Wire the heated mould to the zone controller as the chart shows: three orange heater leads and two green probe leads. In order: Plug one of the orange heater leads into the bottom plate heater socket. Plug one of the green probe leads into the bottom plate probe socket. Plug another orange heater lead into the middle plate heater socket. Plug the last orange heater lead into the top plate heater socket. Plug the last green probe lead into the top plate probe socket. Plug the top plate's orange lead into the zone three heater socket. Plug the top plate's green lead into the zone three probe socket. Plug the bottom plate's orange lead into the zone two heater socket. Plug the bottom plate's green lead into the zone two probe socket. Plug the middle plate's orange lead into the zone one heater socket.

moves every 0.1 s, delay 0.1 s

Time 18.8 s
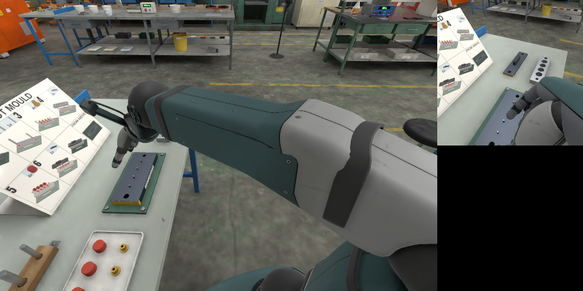C542 R442586336444579478492522597028t515517624i515576625m506544575e546535263 E485542

B502500527
R500500500 B503500535
R500500499 B504500543
B504500550
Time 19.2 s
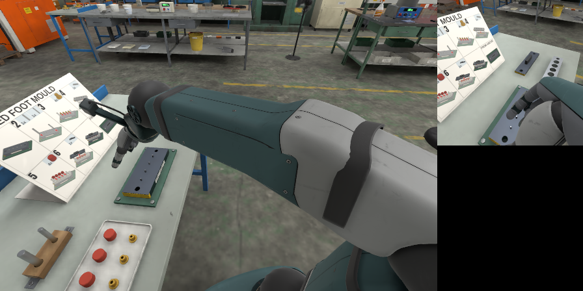C542 R442586336444579478492522597028t515517624i515576625m506544575e546535263 E485542

R499500500 B504500556
B505500563
B506500569
R500500500 B506500574
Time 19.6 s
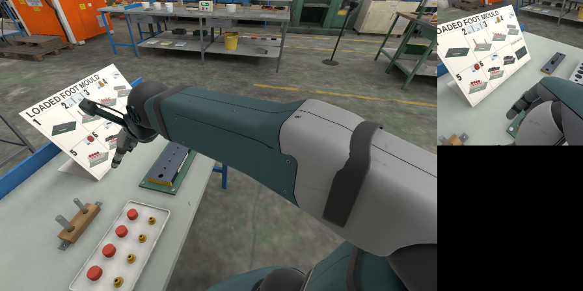C542 R442586336444579478492522597028t515517624i515576625m506544575e546535263 E485542

B506501578
B506501581
B507501584
B507501586
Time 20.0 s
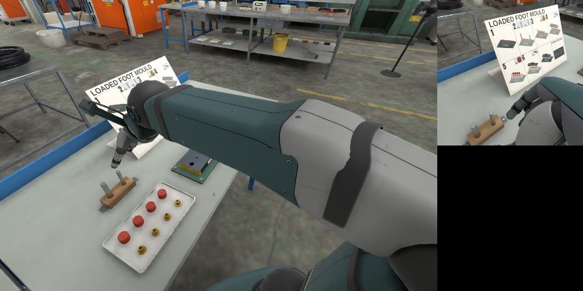C542 R442586335444579478492522597028t515517624i515576625m506544575e546535263 E485542

B507501587
B507501587
B507501587
B507501586
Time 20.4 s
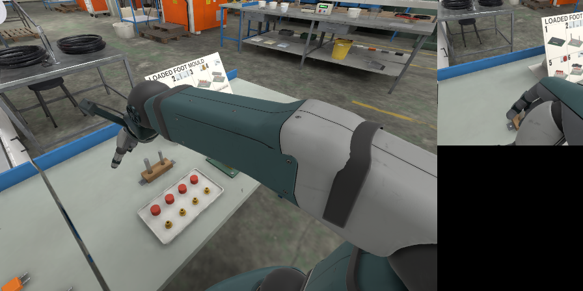C542 R442586336444579478492522597028t515517624i515576625m506544575e546535263 E485542

B506501583
B506501580
B506501577
B505501573
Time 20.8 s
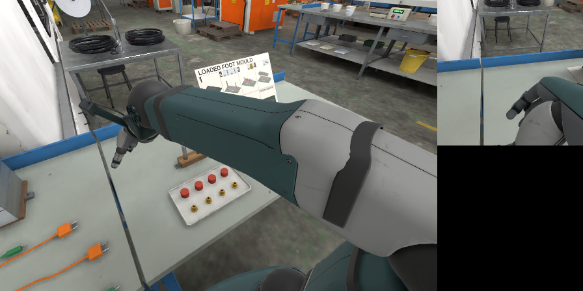C542 R442586336444579478492522597028t515517624i515576625m506544575e546535263 E485542

B505501566
B504501561
B504501555
B503501548
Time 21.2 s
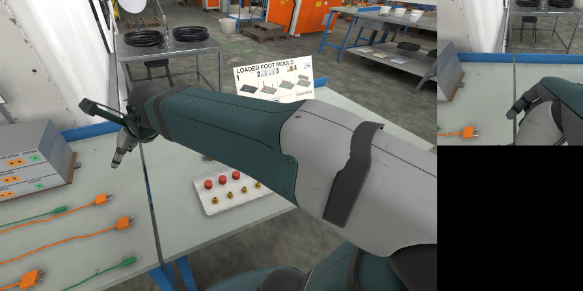C542 R442586336444579478492522597028t515517624i515576625m506544575e546535263 E485542

B503501541
B502501533
R500500500 B502501524
R501500500 B501501516
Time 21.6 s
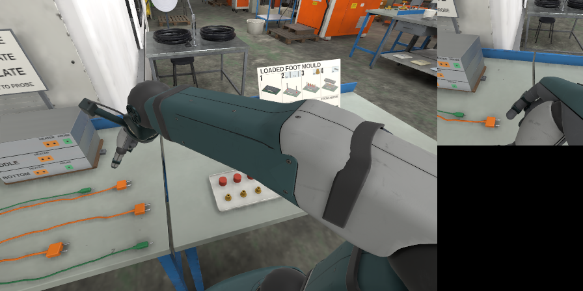C542 R442586336444579478492522597028t515517624i515576625m506544575e546535263 E485542

R501500501 B500501508
hold
hold
hold
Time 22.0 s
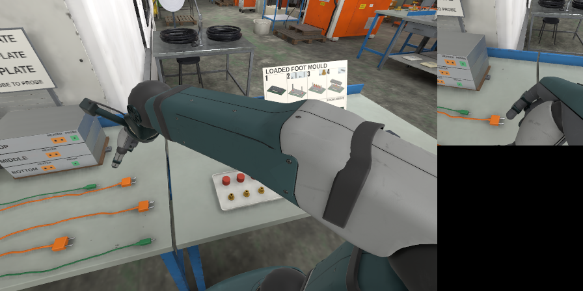C542 R442586336444579478492522597028t515517624i515576625m506544575e546535263 E485542

R494512506502497498500 B500500500
R488525512505494496500
R482537519507491495500
R480542521508489494500
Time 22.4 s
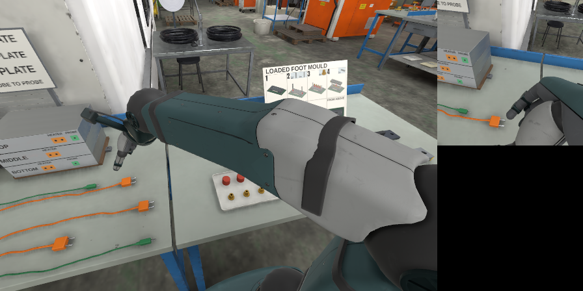C542 R439592339448582478487518597028t515517624i515576625m506544575e543535266 E485542

R479546523509488493500
R478547524509487493500
R478547524509488493500
R480545523508488494500
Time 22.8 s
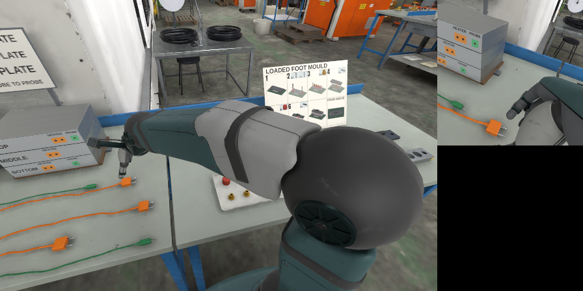C542 R431611348460589480471509595028t515517624i515576625m506544575e529535277 E485542

R482539520508489495500
R486531516506491496500
R492518509504495498500
hold
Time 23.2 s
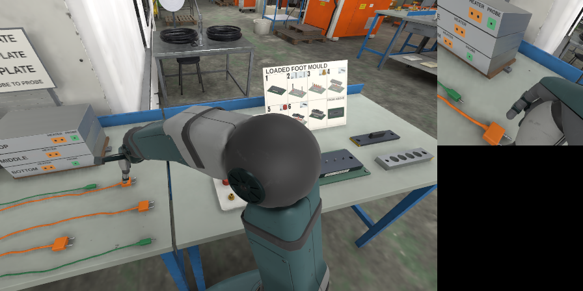C542 R424627356470594484458502591028t515517624i515576625m506544575e517539288 E485542

hold
hold
R499507503499504503500
R498515506497508506500
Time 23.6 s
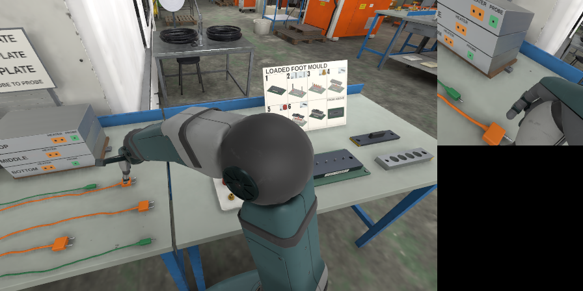C542 R424627356469594484458501591028t515517624i515576625m506544575e515539289 E485542

R498521508497510508500
R497522508497509509500
R496520505498506506500
R494517502499503503500
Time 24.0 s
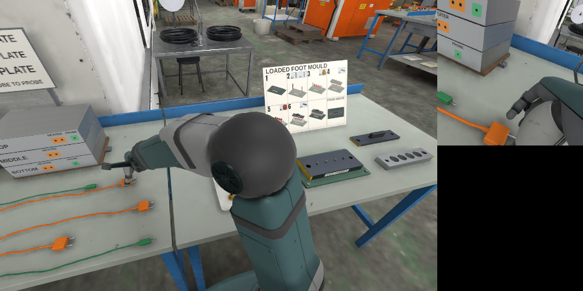C542 R422636359457589485470502595028t515517624i515576625m506544575e512541292 E485542

R495513499500500501500
R496510498
R498506499
hold
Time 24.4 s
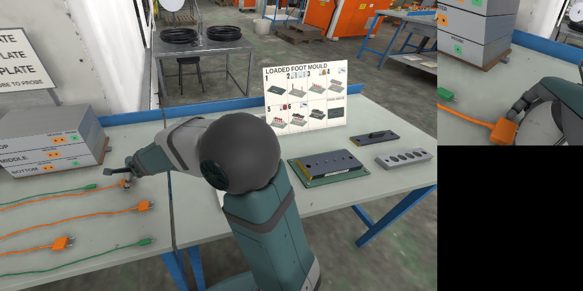C542 R420640359456588485470501596028t515517624i515576625m506544575e509543294 E485542

hold
Rt500505500i500496500
hold
Rt500505500
Rt500504500i500496500
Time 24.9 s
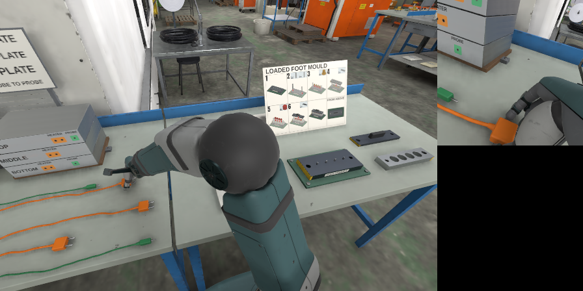C542 R420640359455588485470501596024t515520624i515574625m506544575e509543294 E485542

Rt500504500i500496500
Rt500504500i500496500
Rt500504500i500495500
Rt500504500
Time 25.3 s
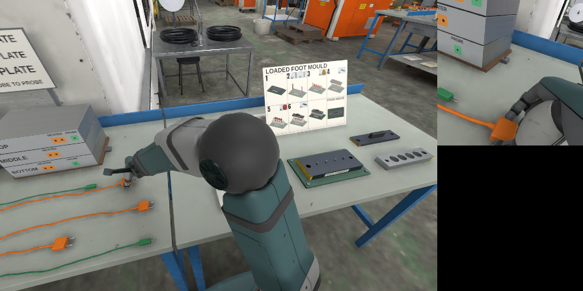C542 R420640359455588485470501596018t516524624i516572625m506544575e509543295 E485542

Rt500501500i500495500
Rt500502499i500496499m500500499
Rt500506498i500493498m500500497
hold
Rm500500497
Rm500500497
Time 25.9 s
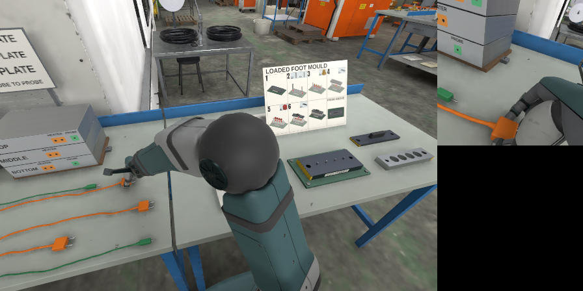C542 R420640359455588485470501596015t515527624i515570625m506544572e509543295 E485542

Rm500500497
Rm500500497
hold
R499501499500497497500m500500497
R498501499502491491500
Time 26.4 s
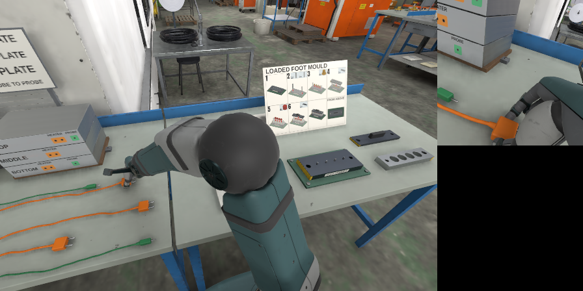C542 R420640359455588485470501596015t515527624i515570625m506544568e509543294 E485542

R497500499505486487500
R496500499507482485500m500501498
R496500498508478484500
R496500498510476483500
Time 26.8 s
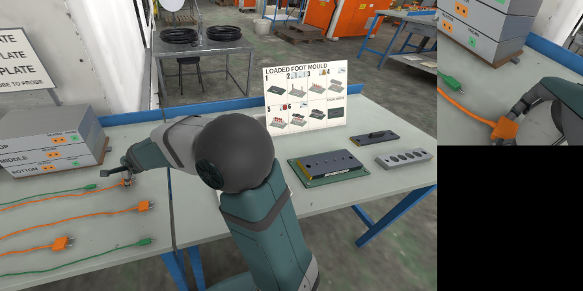C542 R419640359472595485455501589015t515527624i515569625m506544565e507544295 E485542

R496500498512473484500t500504500i501495500m500500501
R496500497514471485500t500505499
R497501496516469486500t500504499
R498502495518469488500t500505499i501494499
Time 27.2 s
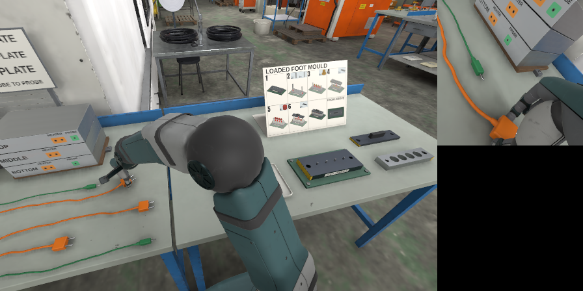C542 R419640359498600496425501566016t516526624i515570625m506545565e504545296 E485542

R498502495519470490500t499506499
R499502495520471491500
R500503495520473493500
R501503495521476495500m500500499
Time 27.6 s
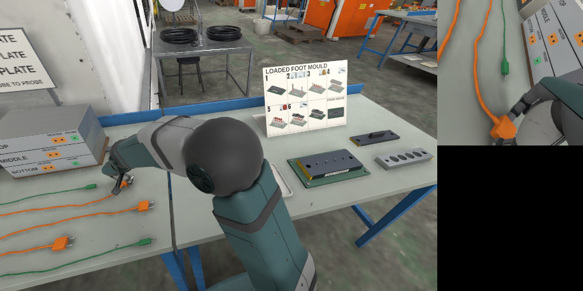C542 R419640359509596525404501529015t515527624i515570625m506545565e504544295 E485542

R502503495520479497500
R502503495520481498500
R502504496519484500500
R502504497519487501500
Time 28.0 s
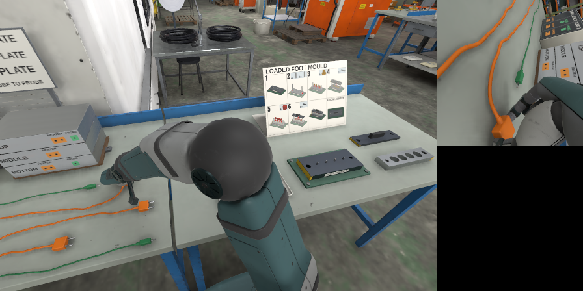C542 R419640358501584554400502499015t515527624i515570625m506545564e506543292 E485542

R502503497517489502500
R502503497516491502500
R501502498512494502500
R501501499506497501500
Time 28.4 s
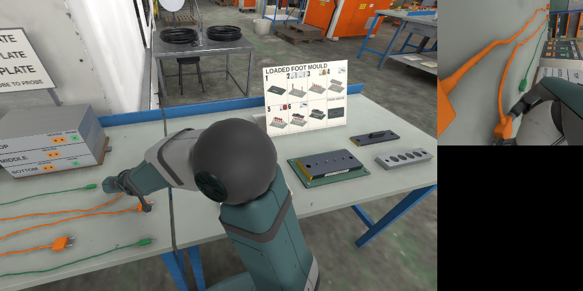C542 R419641358488568572402501482015t515527624i515570625m506545564e507542291 E485542

hold
Rt500505499
Rt500504499i501495499m500500501
Rt500503499i501496499m500500502
Rt500506499i501492499
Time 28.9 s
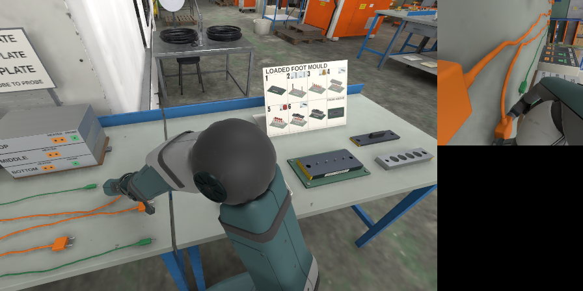C542 R419641357485564575402502480016t515526624i515570625m506545565e507542291 E485542

Rt501510498i502489498m500499500
R497498500m500500498
R493493499500499500500t501512497i502487496
R489489499500498500500t501511498i501488497m500501498
R487486498
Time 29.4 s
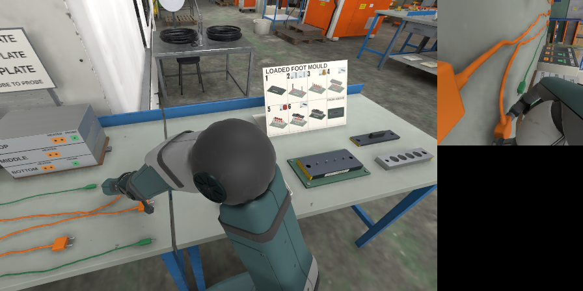C542 R418640357485564575402501479015t515527624i516569625m506544564e507542290 E485542

R478485499499498500500
R464485499499497500500t501512497
R452489499498496500500
R444494498497496501500t501513497i501488497
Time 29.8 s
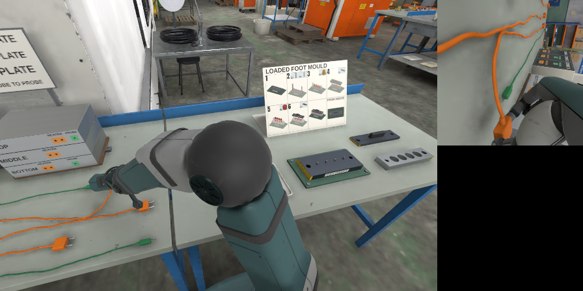C542 R409634357483565574403502476015t515526624i515569625m506545563e504543290 E485542

R441498497496497501500t502515496i502485496
R440500495496497501500t502518495i502483495
R440501493496497500500t502520494i503481494
R441501490497496500500t502523493i503479493
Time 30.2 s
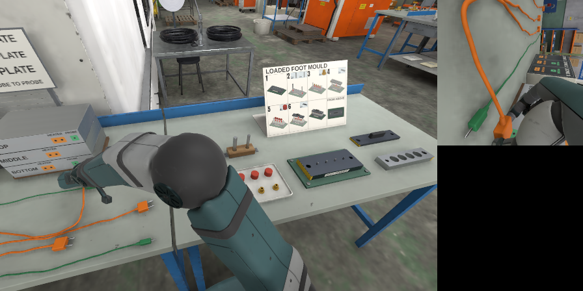C542 R385633356480569570404500472015t515527624i515568625m506545563e491551294 E485542

R442500489497497501500t503525491i504477492
R445500488497497501500i503477492
R451500488497497501500
R460501489498498501500
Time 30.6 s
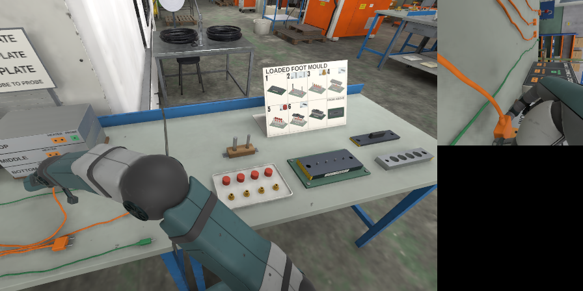C542 R362633352477572565405499468014t514528624i517568625m506545563e477565297 E485542

R473500491
R487500495499499501500
Rt503521494i502480494m500500499
Rt503514497i501487497
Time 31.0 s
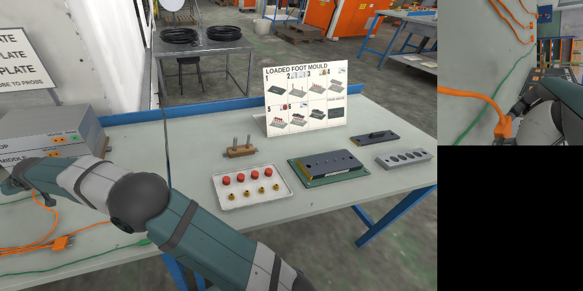C542 R350633349476574563406498466014t515527624i516568625m506545563e470574297 E485542

Rt502511498i501490498
hold
Rt502512497
R501500506501500499500
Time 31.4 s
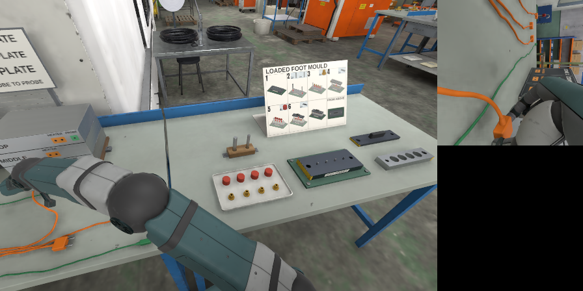C542 R350633349475574563406497466015t515527625i515569625m506545562e469574297 E485542

R502500513502500498500
R502500518502500498500
R502500519502501498500
R501500516501501498500
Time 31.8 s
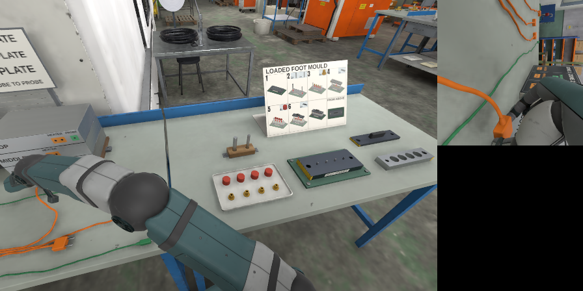C542 R350633353477573565406500466015t515527624i515569625m506545562e469576298 E485542

R500500512
R498500510500501500500
R496501509
R496501508500501500500
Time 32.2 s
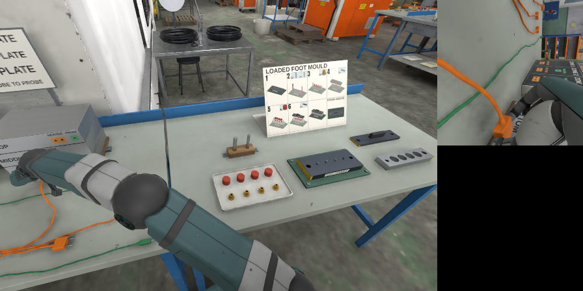C542 R350634359479573565406502467015t516527624i515569625m506545562e468580301 E485542

R498500508
R499498506
Rt500512497
Rt500514496i502486496
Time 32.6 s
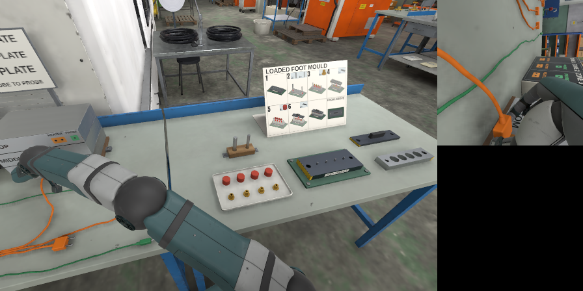C542 R349633361480573566405502468015t517527624i515569625m506545562e466584303 E485542

R500500502t499517495i502483496
Rt500520494i503480494
R500500503t501531488i504470488m500500501
R499500505t503539482i506462482
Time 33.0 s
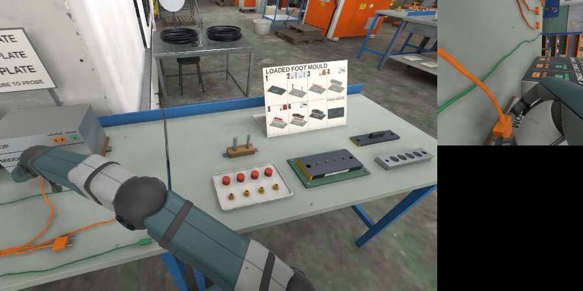C542 R349634362480573566405502468014t517527624i516569625m506545562e466584303 E485542

R498500507500501500500
R498501508
R499501510
R499500508
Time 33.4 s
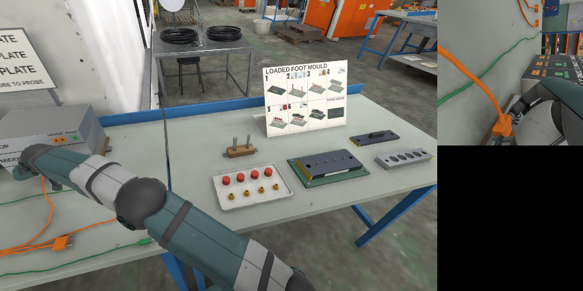C542 R349634363480573566405502469013t517528624i516568625m506545563e466586304 E485542

R499500509500501501500
R499501510
R499501511
R499501513501501501500
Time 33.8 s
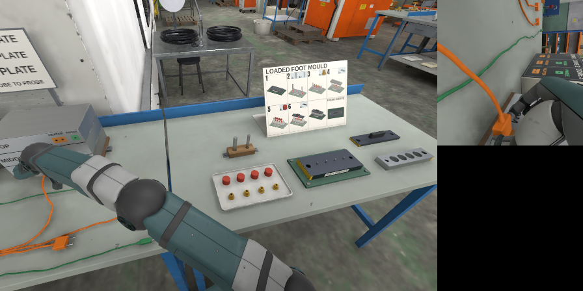C542 R348633365481573566405502469013t518528624i517568625m506545563e465588305 E485542

R499501513
hold
R500502510500501501500
hold
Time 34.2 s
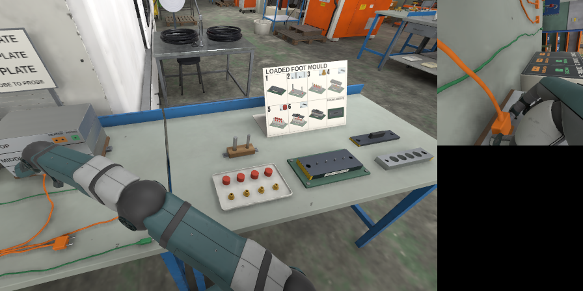C542 R348633366481573566405502470013t520529624i517568625m506545563e464590305 E485542

R500502507
R500502503
R500502499500500501500
R500501498
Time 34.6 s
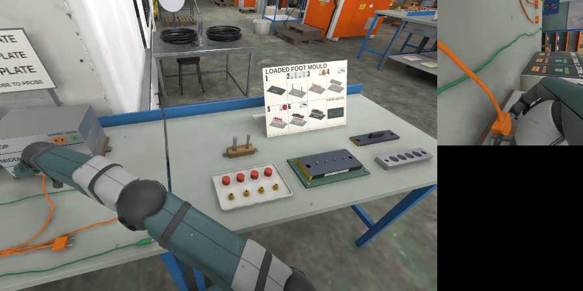C542 R348633365481573566405502470013t519529624i516568625m506545563e465589305 E485542

R500501499500500500500
hold
R500501500
Rt503534485i506465485m500500499
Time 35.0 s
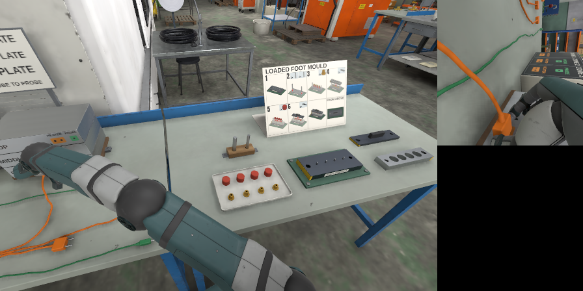C542 R348633365480573566405502469013t518529624i515568625m506545563e465588304 E485542

Rt501516495i502483495m500500499
R499500500t500499500i501500500m500500501
R499500501t500498500i501503500m500500501
Rt501497500i501505500
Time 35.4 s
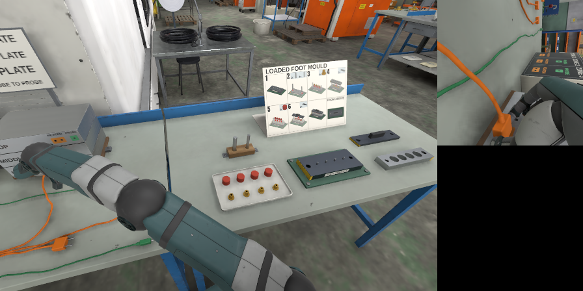C542 R348633365480573566405502469016t518526624i515570625m506545563e465588304 E485542

R502494496t499490500i500509500m500499503
R504485488500499500500t498490500i500506500m500500506
R510475481497501502500t498493500i500502500m500500506
R515473478493504503500t499499500m500500506
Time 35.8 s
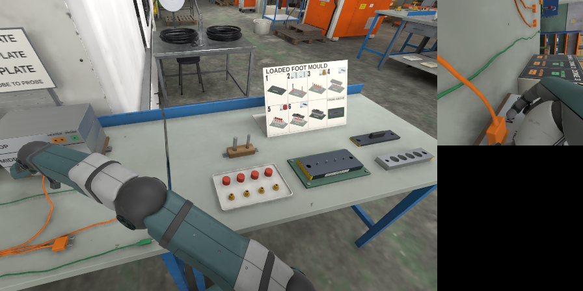C542 R349630362480573565405502469029t517517624i515577625m506544568e466585303 E485542

R521479483487510506500t499501500m500499505
R525490491480517509500
R527499498476521511500
R527502500475523511500m500500501
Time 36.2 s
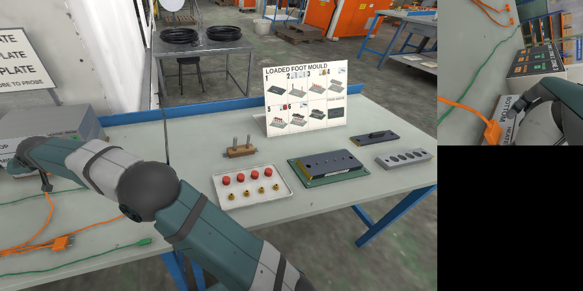C542 R358623356482584552402487488028t516517624i516577625m506544573e474569299 E485542

R528504500475523512500
R529504501476523512500
R529504500476523513500
R529504500476523513500
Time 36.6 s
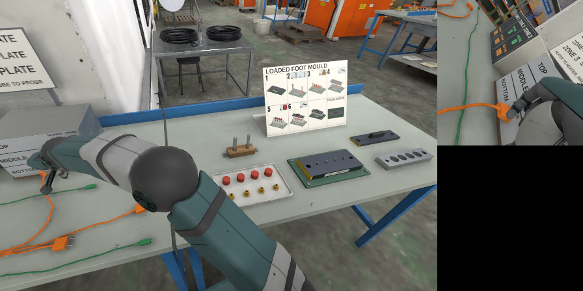C542 R370625355479594527408472526028t516517624i516577625m506544574e483560298 E485542

R529505500476523513500
R529506499476523513500
R530506499476523513500
R530506498476523514500
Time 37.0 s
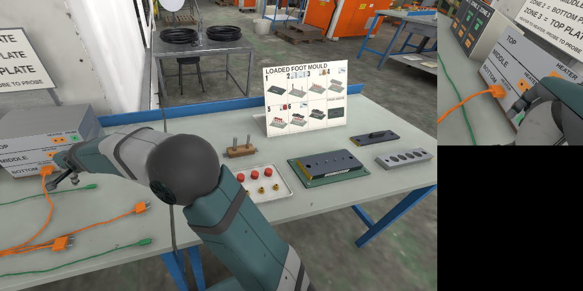C542 R381628353466594502428472564028t516517624i516577625m506544574e491553296 E485542

R530506498476523514500
R530507498476523514500
R530507497476523515500
R530507496477522515500
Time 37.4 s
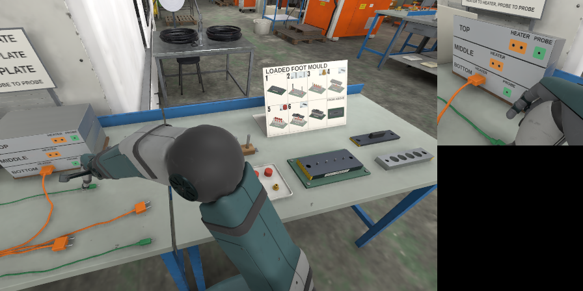C542 R392630351445583486458487590028t516517624i516577625m506544574e499547294 E485542

R522505497483516510500
R510502499492507504500
R501501500498502501500
hold
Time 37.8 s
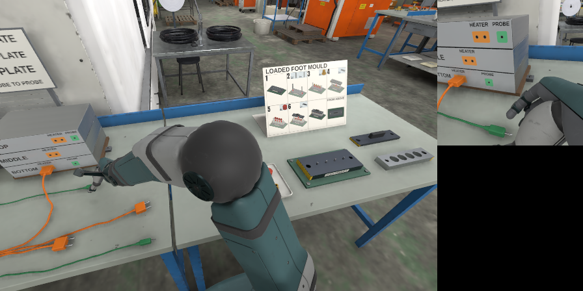C542 R399631350433572483477502597028t516517624i516577625m506544574e504544292 E485542

hold
R496503504t500502500i500498500
R492508507t500505500i500496500
R488513510i500496500
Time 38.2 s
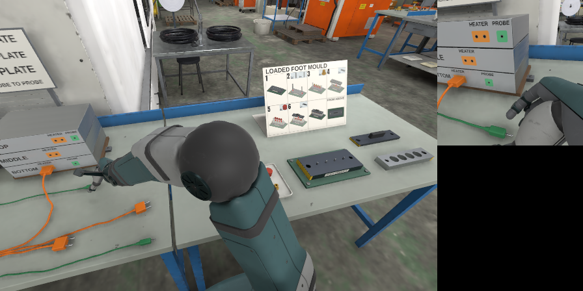C542 R398632351433572483477502597026t516518624i516575625m506544574e503545293 E485542

R486514510t500504500i500496500
R486514507t500504500i500496500
R487514502500499500500i499496500
R489512499t499501500i499499500
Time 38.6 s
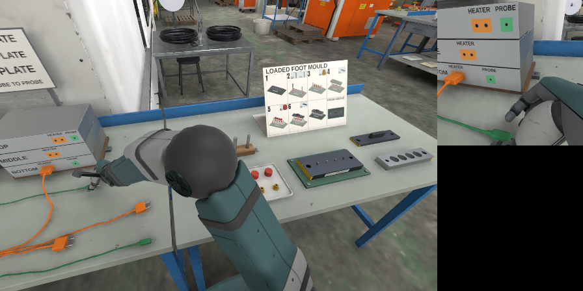C542 R392638354433572482477502597018t516523624i516570625m506544574e497549297 E485542

R491509498500499500500t500509498i501491498m500500499
Rt499502500i500498500m499500500
R499501499t501513497i502487497m500500499
Rt502519494i503481494m500500497
